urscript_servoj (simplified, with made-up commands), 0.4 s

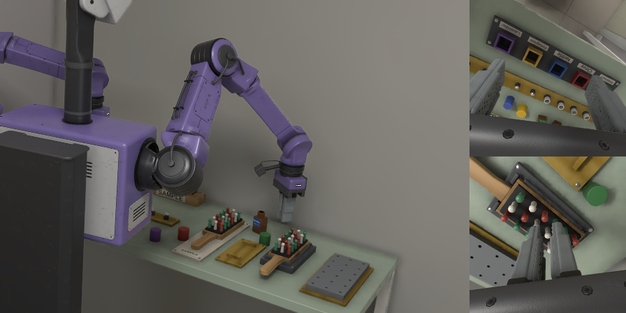R joints 146 -3 -34 112 44 -53 12, 423 -434 123, 0 0 -100, 75 66 0, 13. L joints 144 44 61 130 99 92 -127, 338 120 232, 0 0 -100, -13 99 0, 94. Torso joints 768. Base. Camera -1308 -760 847, 92 26 -31, 30 -95 10
right: servoj([2.5519, -0.0559, -0.6017, 1.9510, 0.7626, -0.9163, 0.2120])
right: rq_move(220)
left: servoj([2.5078, 0.7672, 1.0682, 2.2759, 1.7209, 1.6086, -2.2217])
left: rq_move(0)
set_torso([0.768])
set_base([0.000, 0.000, 0.0000])

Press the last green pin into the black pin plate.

right: servoj([2.3697, -0.0056, -0.5839, 1.7728, 0.8163, -0.9047, 0.3884])
right: rq_move(254)
left: servoj([2.5084, 0.7684, 1.0680, 2.2771, 1.7211, 1.6093, -2.2218])
set_base([0.000, 0.000, 0.0003])
